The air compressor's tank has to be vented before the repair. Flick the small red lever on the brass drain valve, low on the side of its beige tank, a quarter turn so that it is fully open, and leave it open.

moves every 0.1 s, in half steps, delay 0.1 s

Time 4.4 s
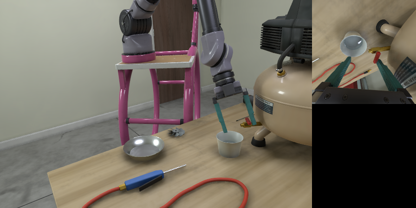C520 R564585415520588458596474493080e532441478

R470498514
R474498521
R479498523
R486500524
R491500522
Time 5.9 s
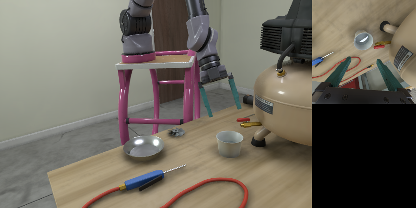C520 R553570419520588458596474492080e521426484

R463434515
R479464510
hold
hold
hold
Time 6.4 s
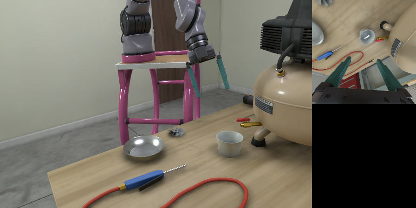C520 R545556422520588458596474492080e511415492

hold
hold
hold
hold
R503498504
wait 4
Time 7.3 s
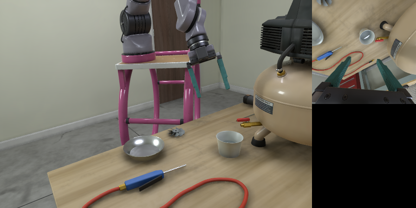C520 R545556422520588458596474492080e512415492

R500498500
hold
hold
hold
hold
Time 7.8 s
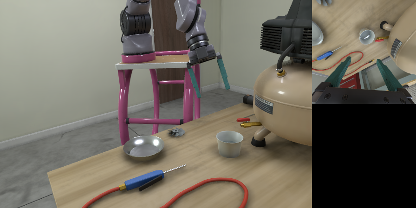C520 R545556422520588458596474492080e512415492

hold
hold
hold
hold
hold
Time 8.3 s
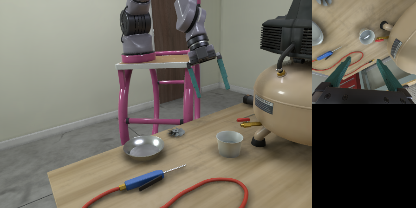C520 R545556422520588458596474492080e512415492

done
